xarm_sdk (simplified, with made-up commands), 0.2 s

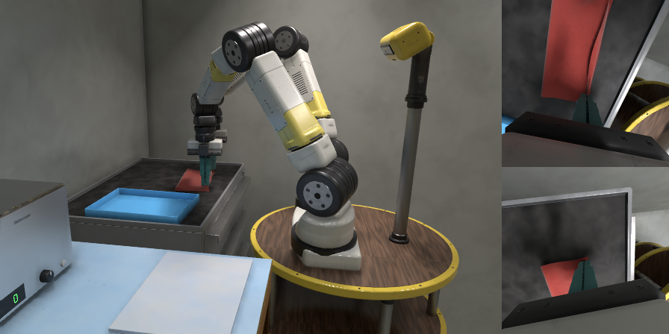R 500 -354 30, 0 0 -100, -99 -13 0, 1. L 474 -151 29, 0 0 -100, -99 -13 0, 2. Camera 134 1122 435, 14 -96 -26, -99 -15 2
right.set_servo_cartesian([500.0, -353.6, 30.1, 179.8, 0.3, -82.6])
right.set_gripper_position(7)
left.set_servo_cartesian([473.6, -150.9, 29.5, 179.8, -0.1, -82.5])
left.set_gripper_position(17)

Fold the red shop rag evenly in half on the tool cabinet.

right.set_servo_cartesian([499.7, -352.7, 30.1, 179.8, 0.3, -82.6])
right.set_gripper_position(0)
left.set_servo_cartesian([473.4, -150.1, 30.7, 179.8, -0.1, -82.5])
left.set_gripper_position(0)
